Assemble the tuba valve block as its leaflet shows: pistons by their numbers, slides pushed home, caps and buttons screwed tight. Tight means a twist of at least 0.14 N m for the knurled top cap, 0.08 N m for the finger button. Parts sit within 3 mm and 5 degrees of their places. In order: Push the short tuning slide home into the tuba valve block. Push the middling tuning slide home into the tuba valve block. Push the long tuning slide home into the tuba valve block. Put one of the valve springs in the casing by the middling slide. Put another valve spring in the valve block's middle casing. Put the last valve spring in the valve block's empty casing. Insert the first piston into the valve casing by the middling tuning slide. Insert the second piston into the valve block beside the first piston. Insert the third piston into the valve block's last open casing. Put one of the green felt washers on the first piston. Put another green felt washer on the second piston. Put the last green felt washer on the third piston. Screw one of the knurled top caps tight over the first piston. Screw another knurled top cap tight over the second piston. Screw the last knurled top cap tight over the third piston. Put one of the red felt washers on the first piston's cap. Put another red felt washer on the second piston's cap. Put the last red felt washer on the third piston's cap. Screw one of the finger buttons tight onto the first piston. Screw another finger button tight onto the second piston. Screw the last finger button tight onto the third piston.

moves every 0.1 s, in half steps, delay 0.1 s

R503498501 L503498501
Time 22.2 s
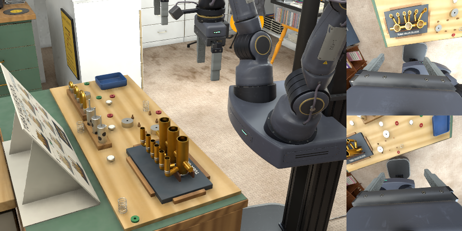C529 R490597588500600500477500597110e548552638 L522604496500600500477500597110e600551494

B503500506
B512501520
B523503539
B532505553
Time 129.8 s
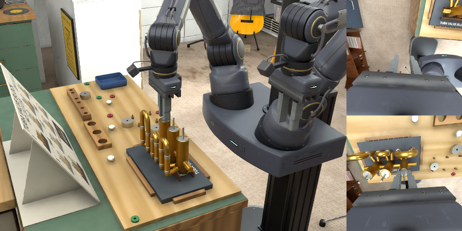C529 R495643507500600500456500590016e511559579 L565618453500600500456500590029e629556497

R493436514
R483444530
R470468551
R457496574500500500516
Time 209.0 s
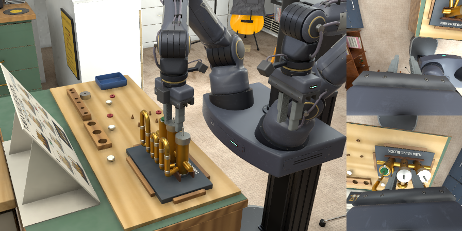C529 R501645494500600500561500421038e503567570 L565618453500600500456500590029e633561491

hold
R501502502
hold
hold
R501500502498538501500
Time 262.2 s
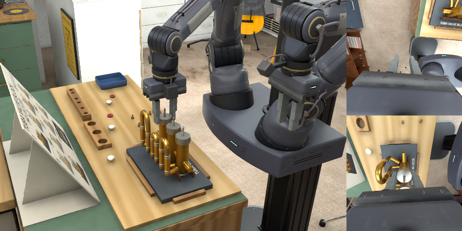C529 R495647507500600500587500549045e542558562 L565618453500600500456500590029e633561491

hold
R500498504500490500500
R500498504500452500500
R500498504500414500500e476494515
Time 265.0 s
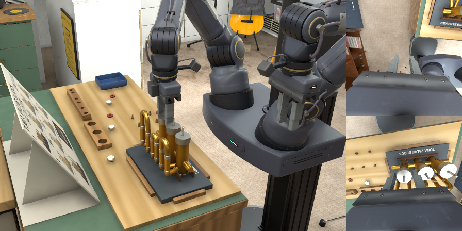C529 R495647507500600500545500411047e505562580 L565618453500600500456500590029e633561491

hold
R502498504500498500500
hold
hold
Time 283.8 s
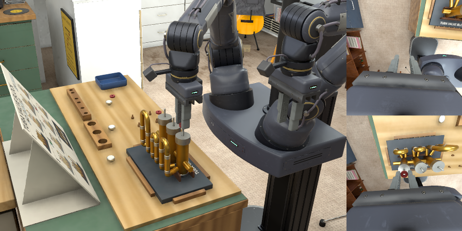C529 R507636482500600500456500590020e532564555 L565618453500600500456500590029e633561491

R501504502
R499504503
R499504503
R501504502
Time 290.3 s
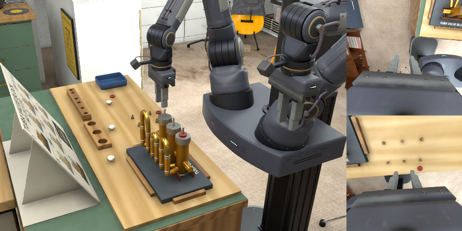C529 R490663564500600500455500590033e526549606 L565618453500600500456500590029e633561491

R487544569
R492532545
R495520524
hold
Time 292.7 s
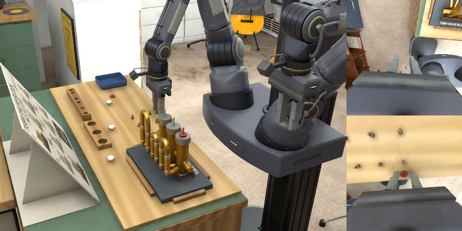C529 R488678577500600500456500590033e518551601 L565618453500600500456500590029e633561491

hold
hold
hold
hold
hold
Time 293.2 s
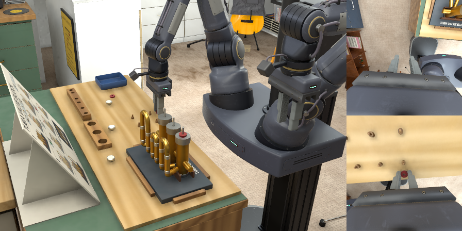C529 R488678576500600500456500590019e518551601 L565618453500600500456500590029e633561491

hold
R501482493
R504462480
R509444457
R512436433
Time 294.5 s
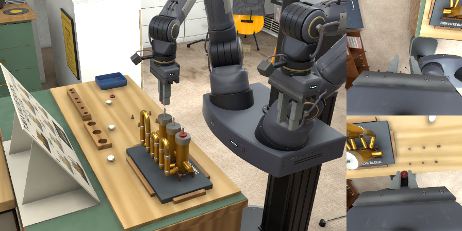C529 R494647536500600501456499590019e529549595 L565618453500600500456500590029e633561491

R517442407
R515446406
R515454401
R515468401e510522423
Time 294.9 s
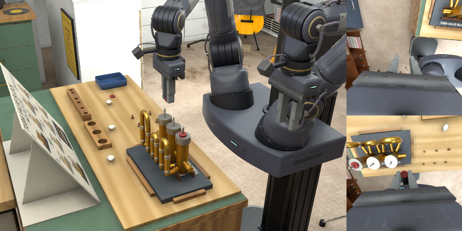C529 R497635516500600501456499590019e530551584 L565618453500600500456500590029e633561491

R517486407
R514502419
R509514446
R504518470
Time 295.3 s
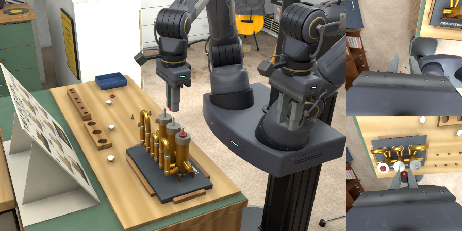C529 R501633497500600501456499590019e531556568 L565618452500600500456500590029e633561491

R503512488
hold
hold
hold
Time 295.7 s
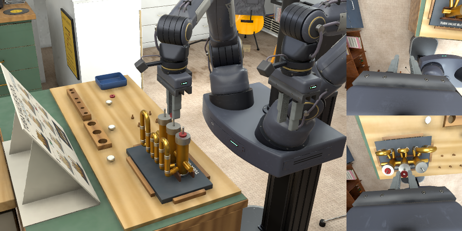C529 R501635494500600500456500590019e531558564 L565618453500600500456500590029e633561491

hold
hold
R500498504
hold
R500498504
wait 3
R502502504
R502506504
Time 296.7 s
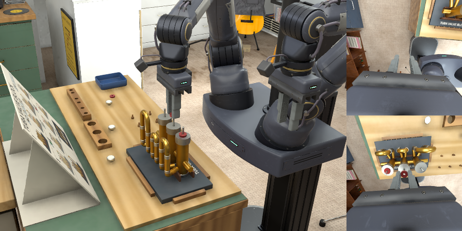C529 R501635494500600500456500590019e531558564 L565618453500600500456500590029e633561491

R501506502
R501504502
R501502502
R502504504
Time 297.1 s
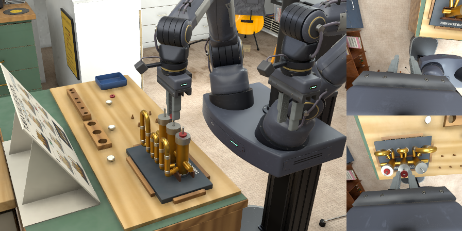C529 R501637494500600500456500590019e531558564 L565618453500600500456500590029e633561491

R502504504
R502504504
R501506502
R501508502
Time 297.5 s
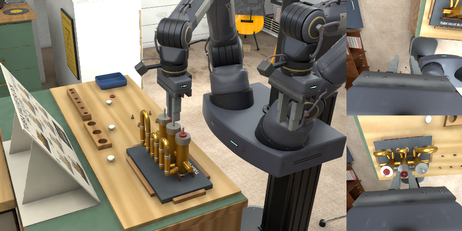C529 R501638494500600500456500590019e531558564 L565618453500600500456500590029e633561491

R501510502
R501510502
R502510504
R502510504
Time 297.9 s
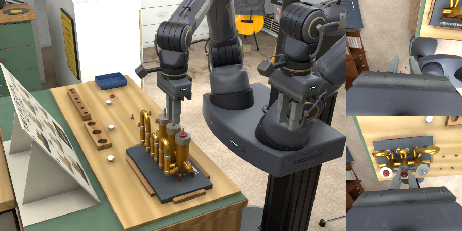C529 R501640494500600500456500590019e530559563 L565618453500600500456500590029e633561491

R502510504
R501508502
R501506502
R501504502
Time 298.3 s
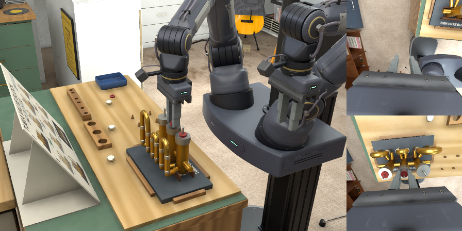C529 R501642494500600500456500590019e530559563 L565618453500600500456500590029e633561491

hold
hold
hold
R500498504498500501510
hold
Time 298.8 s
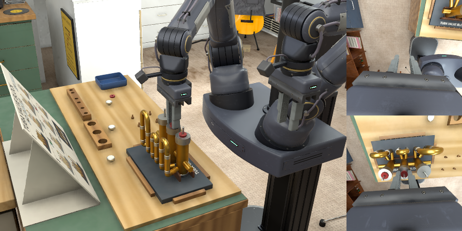C529 R501643494500600500456500590019e530559562 L565618453500600500456500590029e633561491

R502498504500500500500
hold
R501500502
hold
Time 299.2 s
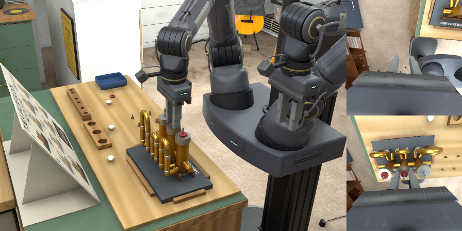C529 R501643494500600500456500590029e530559563 L565618453500600500456500590029e633561491

R501488502
R502468504
R498450510
R491442519
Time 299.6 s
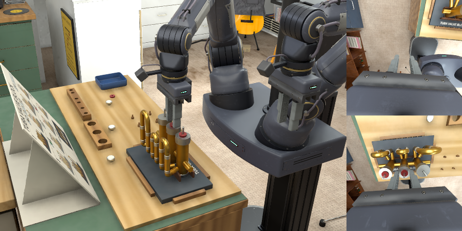C529 R501640494500600500456500590029e530559563 L565618452500600500456500590029e633561491

R482454539
R470478564
R459500584500500500503
R453512596
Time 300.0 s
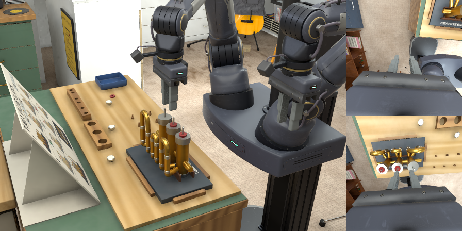C529 R497632502500600500456500590029e530555571 L565618452500600500456500590029e633561491

R451522601
R451528601
R452532598
R450536599
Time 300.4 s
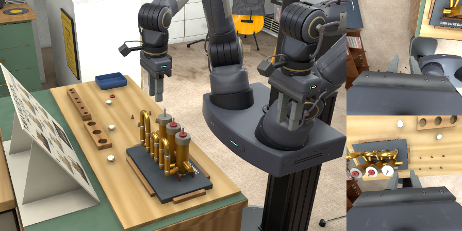C529 R487636522500600500456500590032e526551585 L565618453500600500456500590029e633561491

R452536598
R451536601
R453536596e489500534
R450538599
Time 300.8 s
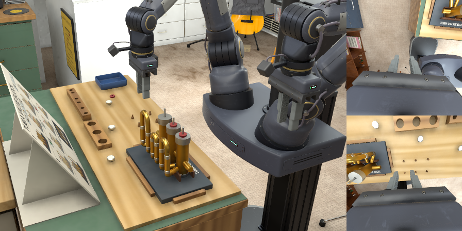C529 R476644542500600500455500590032e523550595 L565618453500600500456500590029e633561491

R452536598
R453536600
R452536598
R452536598
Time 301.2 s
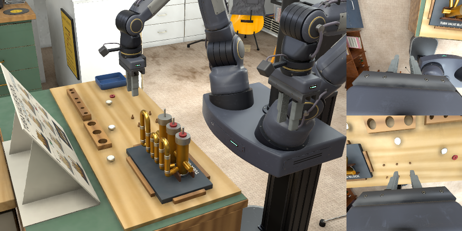C529 R466652562500600500456500590032e519551602 L565618453500600500456500590029e633561491

R450536599
R450536599
R451536596
R453536596
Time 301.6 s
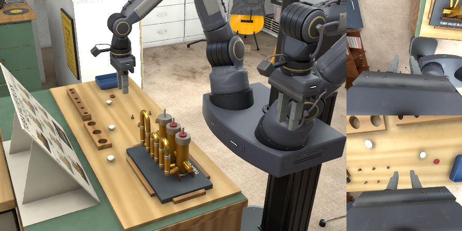C529 R455660583500600500456500590032e513553606 L565618453500600500456500590029e633561491

R456536592
R458536587
R466536572
R477530547
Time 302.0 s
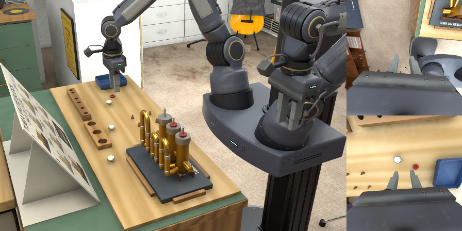C529 R446667602500600500456500590032e504558609 L564618453500600500456500590029e633561491

R489518525
R496508511
hold
hold
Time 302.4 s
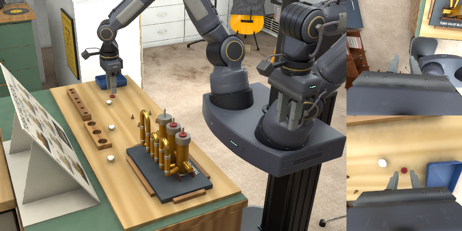C529 R442672608500600500455500590032e500561610 L564618453500600500456500590029e633561491

R503498501
hold
hold
R504498498
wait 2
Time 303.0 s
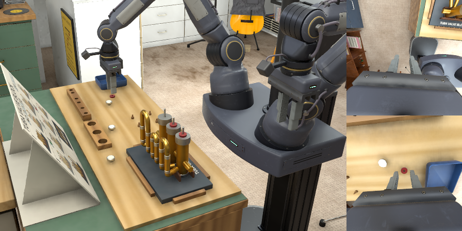C529 R442672608500600500456500590032e500560610 L564618453500600500456500590029e633561491

hold
R501512502
R501526502
R501528502
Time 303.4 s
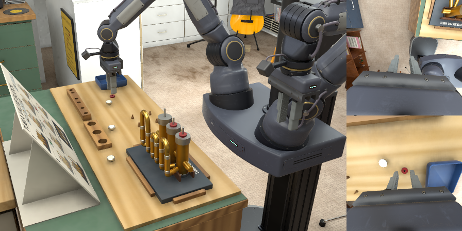C529 R442673608500600500456500590032e500561610 L565618453500600500456500590029e633561491

R501520502
R503510501
hold
hold
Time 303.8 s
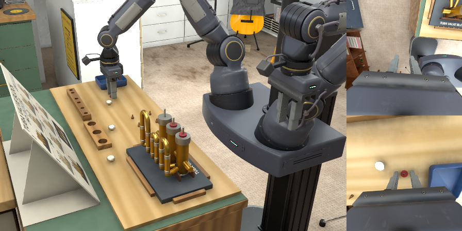C529 R442678608500600500456500590032e497563609 L564618453500600500456500590029e633561491

R501498502500500500484
hold
hold
hold
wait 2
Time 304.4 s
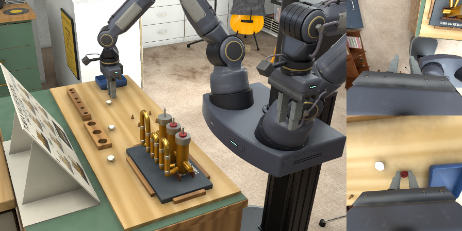C529 R442678608500600500456500590020e497563609 L564618453500600500456500590029e633561491

hold
hold
R507482492
R513464479
R526452455e539472485
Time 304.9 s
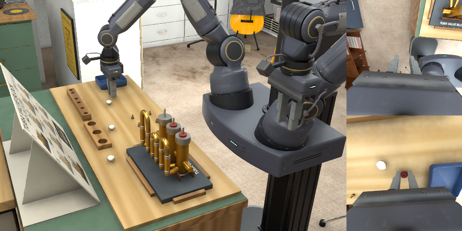C529 R443675607500600500456500590020e498562609 L564618453500600500456500590029e633561491

R537450431
R547452413
R551456407
R552458405
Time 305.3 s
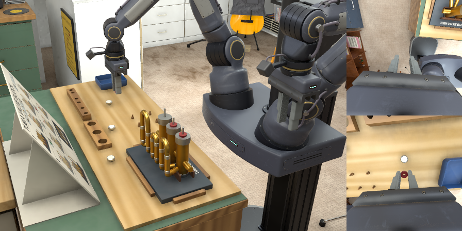C529 R451666592500600500456500590020e507556606 L565618453501600500456500590029e633561491

R551458407
R552458405
R552458405
R552458405
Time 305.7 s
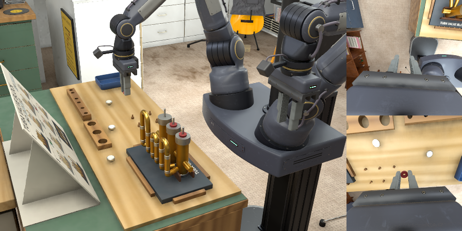C529 R461657572500600500456500590020e515552603 L565618453500600500456500590029e633561491

R551458407
R551458407
R550458405
R549460408
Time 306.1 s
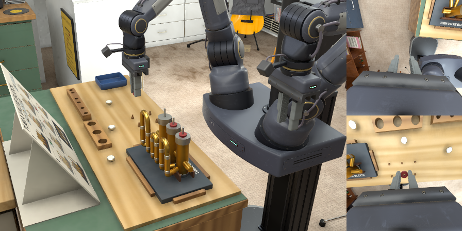C529 R472648552500600500456500590020e521550599 L565618453500600500456500590029e633561491

R549460408
R551458407e522502455
R552458405
R551458407
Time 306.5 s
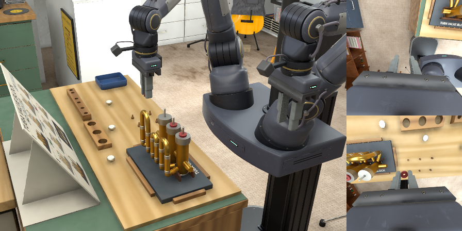C529 R482639532500600500456500590020e525550591 L565618453500600500456500590029e633561491

R551460407
R546474416
R540490427
R527506448
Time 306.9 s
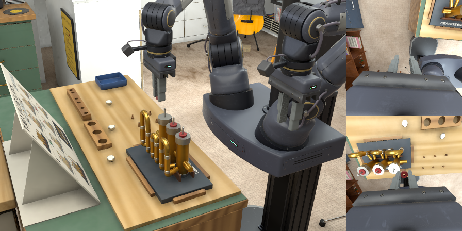C529 R492633513500600500456500590020e528552580 L565618452500600500456500590029e633561491

R517514468
R508512488
hold
R502500504
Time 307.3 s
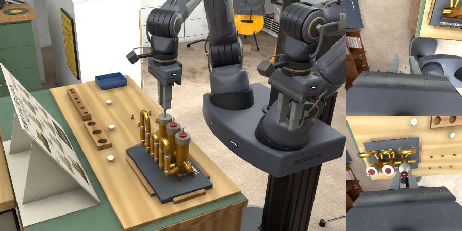C529 R495635506500600500456500590020e529554573 L565618453500600500456500590029e633561491

hold
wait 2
R500498504
R498498505
hold
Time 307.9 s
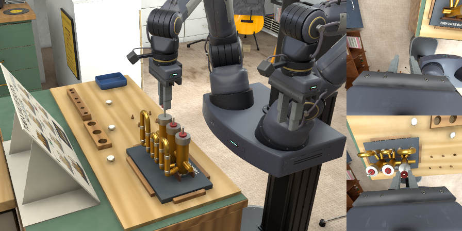C529 R495635506500600500456500590020e529554574 L565618452500600500456500590029e633561491

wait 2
R502500504
R502502504
R502506504
R501506502
